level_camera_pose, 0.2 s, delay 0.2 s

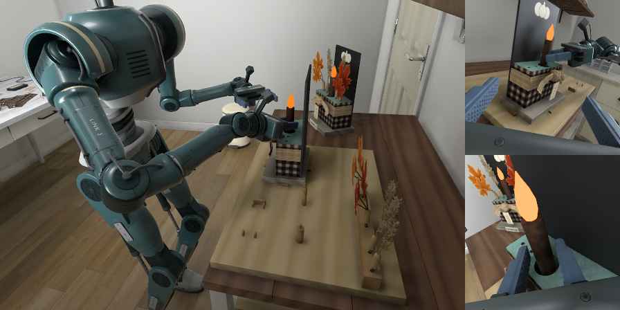R 139 371 802, 75 28 60, 62 2 -78, 34. L 74 381 1023, 34 -1 -94, -94 1 -34, 110. Base. Camera 545, -3 50 86, 100 7 0
R535593451575528560562502422034 L519595506534499406406501466110 B500500500

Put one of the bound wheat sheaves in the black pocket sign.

R530591446575529560562502421034
